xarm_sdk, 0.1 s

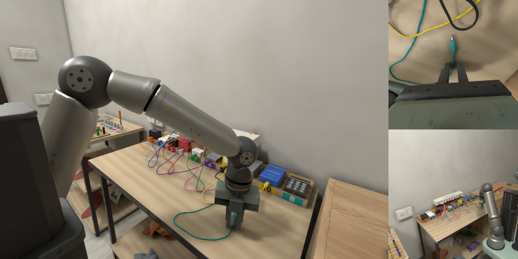R -229 -403 16, 0 0 -100, -89 -45 0, 18. Base. Camera -393 -30 423, 62 -72 -31, -76 -65 2
arm.set_servo_cartesian([-228.5, -403.0, 16.2, 180.0, 0.3, -63.2])
arm.set_gripper_position(139)
base.move(0.0, 0.0, 0.0)

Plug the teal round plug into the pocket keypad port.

arm.set_servo_cartesian([-228.5, -403.1, 16.2, 179.9, 0.3, -63.3])
